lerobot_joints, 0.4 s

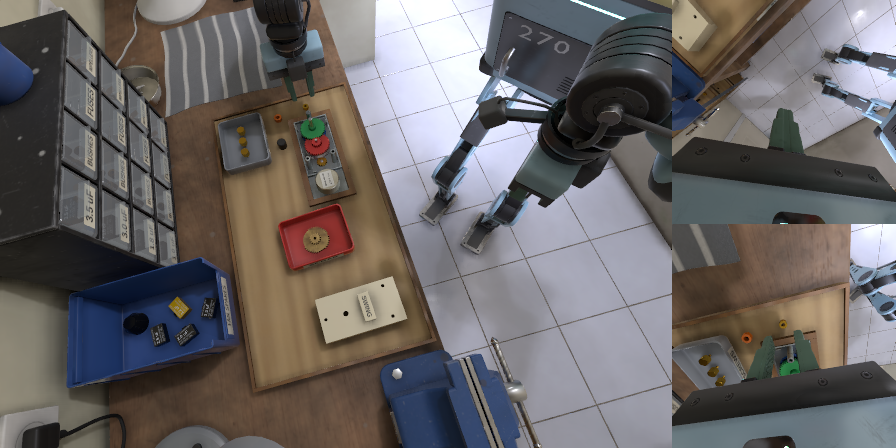R joints 116 82 -90 121 -90 91 -15, 394 -411 959, 1 0 -100, -80 60 -1, 28. L joints 130 23 -84 105 106 -98 -3, 425 55 1086, 0 0 -100, -100 -4 0, 0. Torso joints 426. Base. Camera 723 12 1532, -22 -28 -93, -62 78 -9
{"right_j1.pos": 115.9, "right_j2.pos": 82.1, "right_j3.pos": -89.9, "right_j4.pos": 120.5, "right_j5.pos": -89.6, "right_j6.pos": 90.8, "right_j7.pos": -14.5, "right_grip.pos": 26, "left_j1.pos": 129.5, "left_j2.pos": 22.7, "left_j3.pos": -83.9, "left_j4.pos": 104.9, "left_j5.pos": 106.2, "left_j6.pos": -97.9, "left_j7.pos": -3.5, "left_grip.pos": 0, "t1.pos": 425.6, "forward.pos": 0.0, "left.pos": 0.0, "turn_left.pos": 0.0}

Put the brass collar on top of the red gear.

{"right_j1.pos": 112.5, "right_j2.pos": 83.0, "right_j3.pos": -91.5, "right_j4.pos": 120.8, "right_j5.pos": -92.5, "right_j6.pos": 87.0, "right_j7.pos": -15.1, "right_grip.pos": 26, "left_j1.pos": 129.5, "left_j2.pos": 22.7, "left_j3.pos": -83.9, "left_j4.pos": 105.0, "left_j5.pos": 106.2, "left_j6.pos": -97.9, "left_j7.pos": -3.4, "left_grip.pos": 0, "t1.pos": 425.6, "forward.pos": 0.0, "left.pos": 0.0, "turn_left.pos": 0.0}
